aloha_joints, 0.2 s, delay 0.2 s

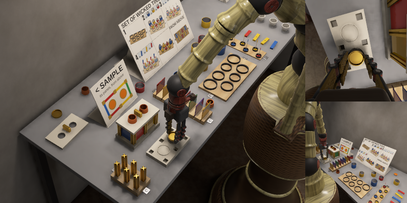R joints -57 17 32 98 0 32 -26, 318 436 58, 0 -1 -100, 99 -12 0, 43. Torso joints 257. Base. Camera -293 1305 1398, 43 -52 -74, -75 -66 2
[-0.989, 0.298, 0.567, 1.713, -0.005, 0.566, -0.460, 0.32, 0.257, 0.000, 0.000, 0.000]

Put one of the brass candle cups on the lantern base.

[-0.989, 0.301, 0.567, 1.711, -0.004, 0.565, -0.456, 0.25, 0.257, 0.000, 0.000, 0.000]
